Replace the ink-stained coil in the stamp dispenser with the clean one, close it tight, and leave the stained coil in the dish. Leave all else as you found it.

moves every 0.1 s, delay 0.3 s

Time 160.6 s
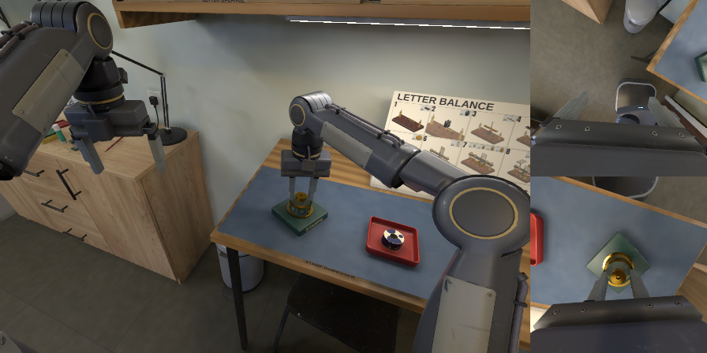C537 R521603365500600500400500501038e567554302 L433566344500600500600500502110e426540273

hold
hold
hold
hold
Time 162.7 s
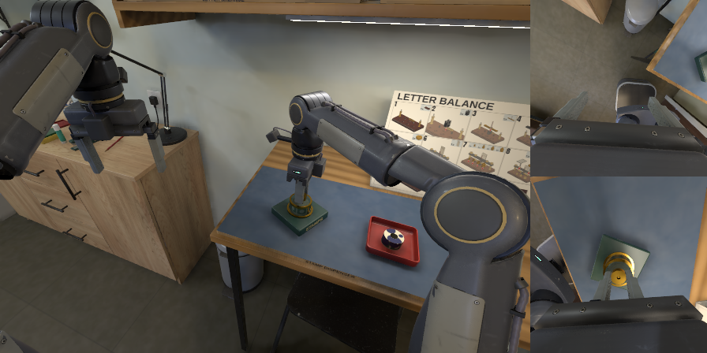C537 R522603365501600500561500579025e559548297 L433566344500600500600500502110e426540273

R500499499500559500500
R500499499500560500500
R500499499500560500500
R500499499500559500500
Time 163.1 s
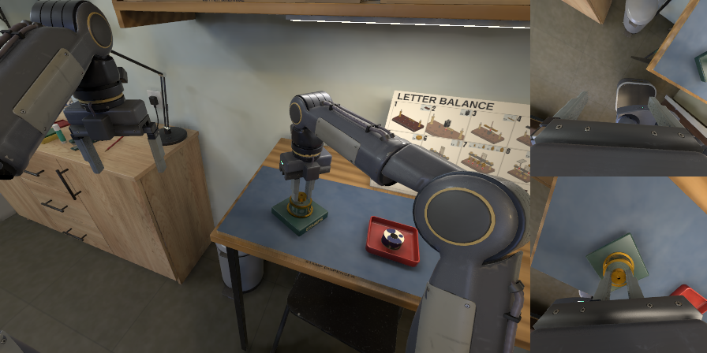C537 R522603365500600499598500519025e556547295 L433566344500600500600500502110e426540273

R500499499500559500500e494498498
R500499499500560500500
R500499499500560500500
R500499499500560500500
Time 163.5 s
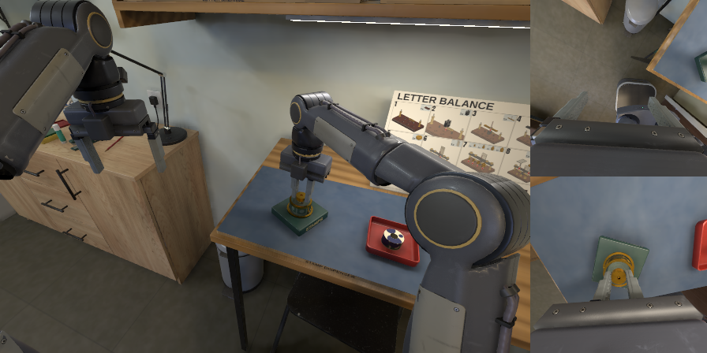C537 R521603365500600499579500439025e553546294 L433566344500600500600500502110e426540273

R500499499500559500500
R500499499500559500500
R500499499500558500500
R500499499500549500500
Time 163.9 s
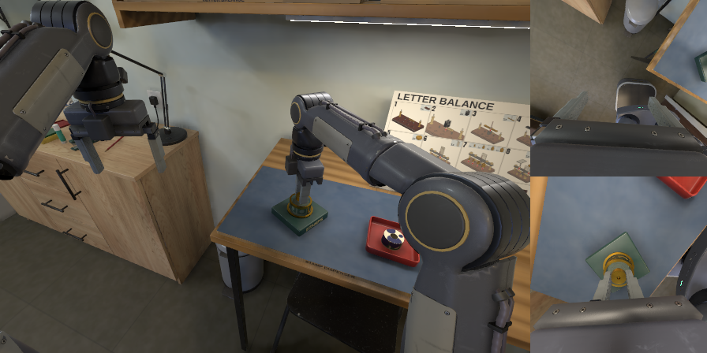C537 R521603365500600500507500400025e550545292 L433566344500600500600500502110e426540273

R500499499500538500513
R500499499500522500500
R500499499500508500500
hold
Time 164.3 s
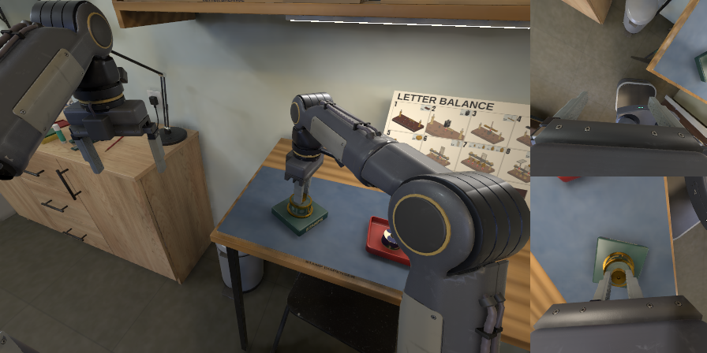C537 R522603366500600500438500422025e546544291 L433566344500600500600500502110e426540273

R501500499500498500500
R501500499500487500500
R501499499500473500500
R501499499500457500500
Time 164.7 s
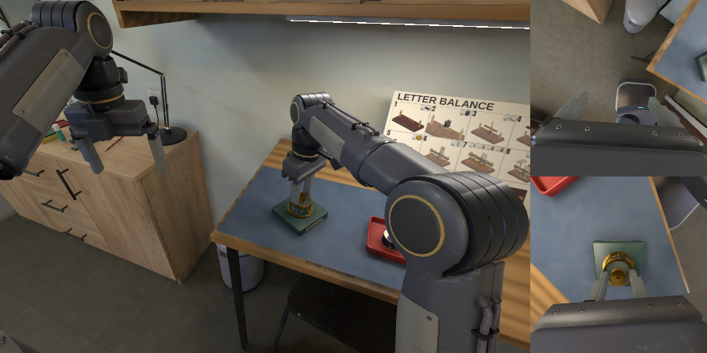C537 R521603366500600500428500431038e545543290 L433566344500600500600500502110e426540273

R500499499500447500500
R500500499500441500500
R500499499500440500500
R501499499500441500500
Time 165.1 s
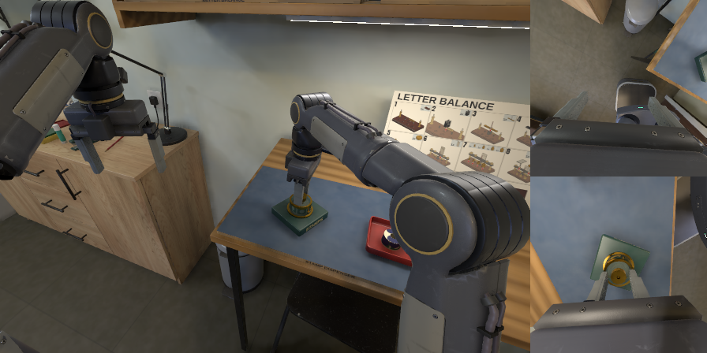C537 R521603366500600500464500407038e547544291 L433566344500600500600500502110e426540273

R501499499500440500500
R500500499500441500500
R500500499500441500500
R500500499500441500500
